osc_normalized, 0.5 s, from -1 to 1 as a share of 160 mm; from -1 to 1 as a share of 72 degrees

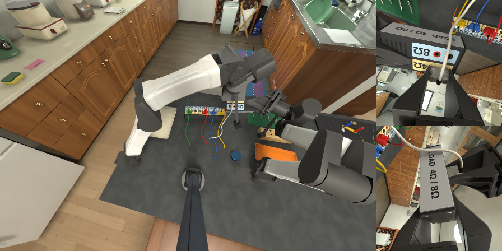R 306 -191 221, 47 88 7, -51 21 84, 40. L 302 -126 241, 68 -21 -70, 8 97 -21, 31. Camera -92 9 631, 53 7 -85, 13 -99 0

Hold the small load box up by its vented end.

[0.003, 0.001, -0.004, 0.008, 0.019, -0.002, 0.21, 0.017, 0.020, 0.002, 0.005, -0.001, 0.006, -0.28]
